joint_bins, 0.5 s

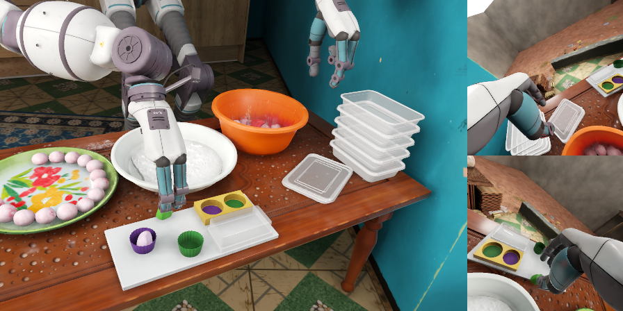R joints 61 38 -41 98 14 -68 53, 772 -238 77, 2 -1 -100, 98 -18 2, 36, tips 21 30 153, 34 86 154, 9 87 155. L joints 90 50 -70 119 33 -77 67, 712 155 247, -1 0 -100, -100 0 1, 28, tips 21 -25 153, 22 -91 155, 9 -54 93. Torso joints 267. Camera 1280 -424 504, -71 46 -53, 49 87 9

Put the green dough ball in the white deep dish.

128 130 127 128 135 132 121 81 128 127 128 128 129 128 128 128 128 128 128 128 128 128 128 128 60 128 128 128 128 128 128 128 128 128 128
